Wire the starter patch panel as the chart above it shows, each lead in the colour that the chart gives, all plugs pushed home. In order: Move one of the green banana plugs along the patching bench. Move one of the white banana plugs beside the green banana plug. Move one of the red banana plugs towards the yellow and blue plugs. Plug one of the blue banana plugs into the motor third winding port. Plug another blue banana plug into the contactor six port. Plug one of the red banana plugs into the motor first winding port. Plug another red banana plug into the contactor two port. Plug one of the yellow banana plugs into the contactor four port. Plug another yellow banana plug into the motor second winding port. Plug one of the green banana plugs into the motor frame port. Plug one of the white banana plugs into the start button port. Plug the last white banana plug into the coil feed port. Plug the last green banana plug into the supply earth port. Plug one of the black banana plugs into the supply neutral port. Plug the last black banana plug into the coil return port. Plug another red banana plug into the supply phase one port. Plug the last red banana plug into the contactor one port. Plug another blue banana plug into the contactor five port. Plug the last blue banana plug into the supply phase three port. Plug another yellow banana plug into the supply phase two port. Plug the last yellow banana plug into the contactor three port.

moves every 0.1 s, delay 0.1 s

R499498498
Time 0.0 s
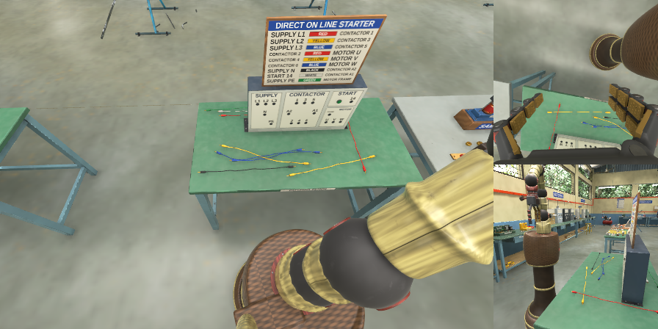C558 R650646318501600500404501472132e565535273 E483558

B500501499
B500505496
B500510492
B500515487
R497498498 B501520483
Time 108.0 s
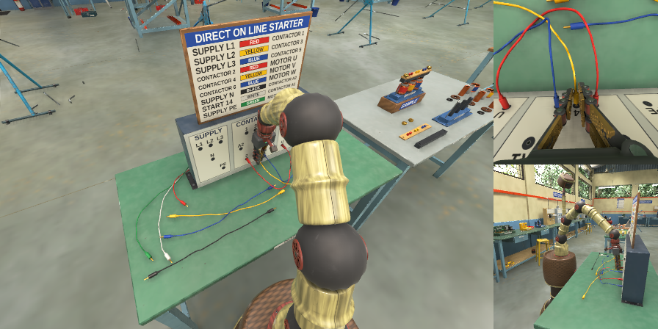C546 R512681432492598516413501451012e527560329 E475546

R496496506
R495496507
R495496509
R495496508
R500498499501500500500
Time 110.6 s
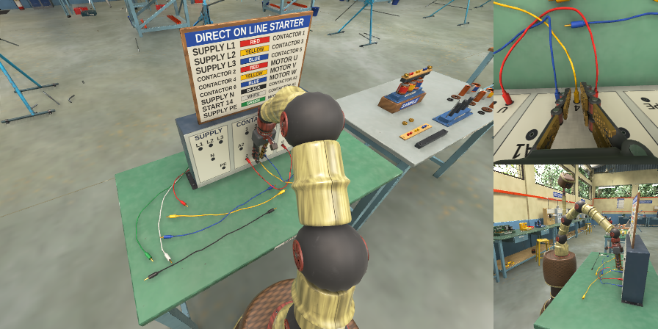C546 R514676430492598517412501453021e529556324 E475546

R547479488499519500500
R559483491499525500521
R567487496499528500500
R569490499499529500500
R569492503499530499500
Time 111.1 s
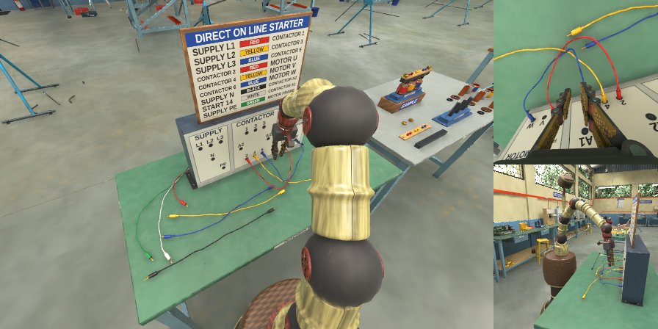C546 R540667426498598519401500489021e538551319 E475546

R568494507499530499500
R567496511499530499500
R567498514499530499500
R567499515499529499500
R567499515500529499500
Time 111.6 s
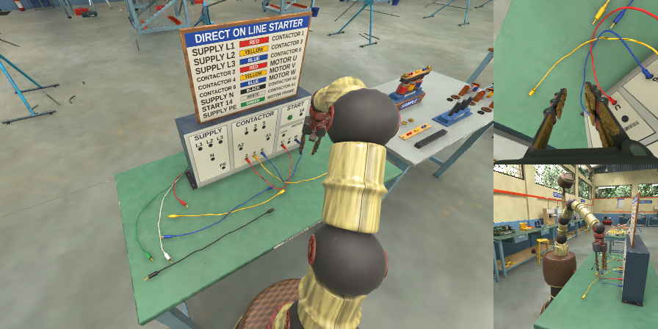C546 R575665431506599515408500540042e550557326 E475546

R567498515500529500500
R567500514500528500500
R566504513500524499500
R561509512500520499500
R550511509500513499500
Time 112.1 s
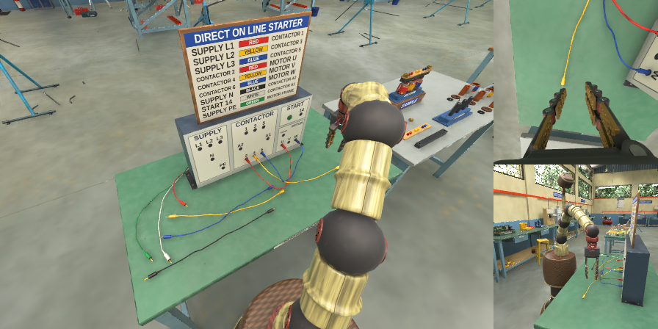C546 R608667438511599510436500577042e565571337 E475546

R538511505501508499500
R525509502
R515506501
R508503500
R504502499
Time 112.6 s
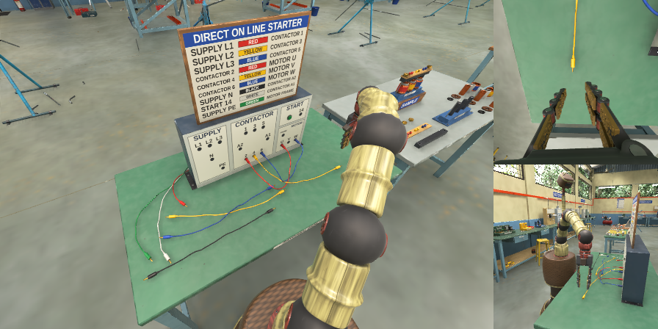C546 R623672440512599509445499583042e571578341 E475546

R502499499
hold
hold
hold
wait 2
R498498498
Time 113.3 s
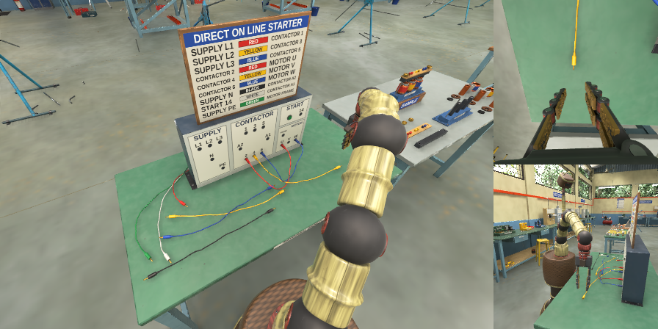C546 R625673440513599509444499583042e572579341 E475546

hold
hold
hold
R494506495500501500479
R488515490500503500500
R479526484500505500500
